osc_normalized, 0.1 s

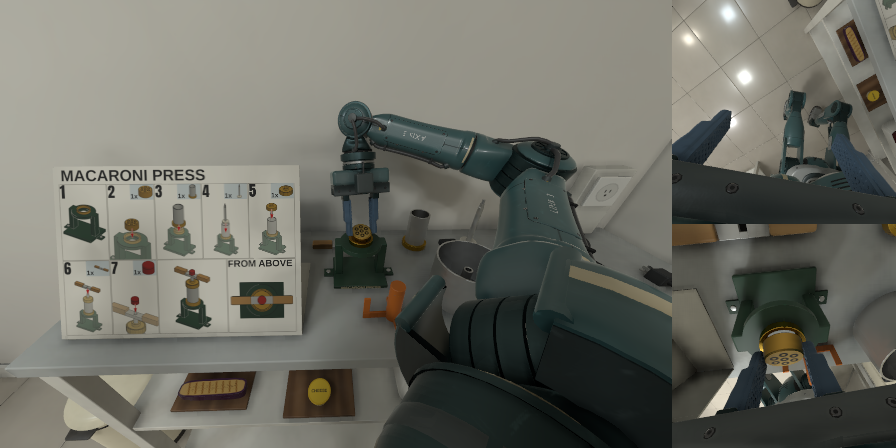R 335 -381 127, -28 18 -94, -58 -82 1, 41. L 323 263 310, 0 0 -100, 0 -100 0, 110. Base. Head -45 32. Camera 93 -63 385, 60 -60 -53, -71 -71 0

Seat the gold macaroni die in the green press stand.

[0.004, -0.001, -0.011, 0.010, 0.000, 0.000, 0.44, 0.000, 0.000, 0.000, 0.000, 0.000, 0.000, -1.00, 0.000, 0.000, 0.000, 0.000, 0.000]
